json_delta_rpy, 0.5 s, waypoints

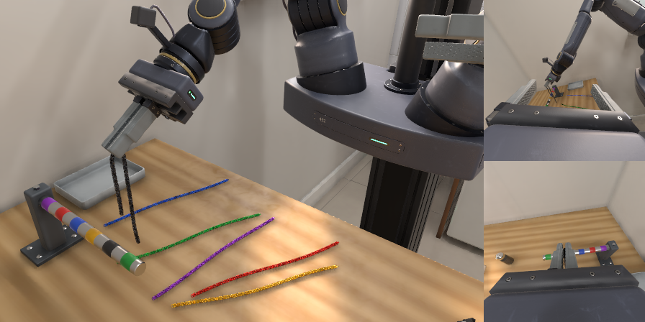R 666 -72 1047, 83 2 -56, 3 -100 0, 4. L 404 202 1186, 29 -95 -7, -87 -23 -44, 110. Camera 882 381 1313, -60 -61 -52, -71 70 0

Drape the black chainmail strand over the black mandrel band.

{"right": {"position": {"x": 8.3, "y": 23.0, "z": 8.9}, "rotation": {"roll": -0.1, "pitch": -0.6, "yaw": 4.5}, "grip": 0.00}, "left": {"position": {"x": 0.1, "y": -0.2, "z": 0.1}}}
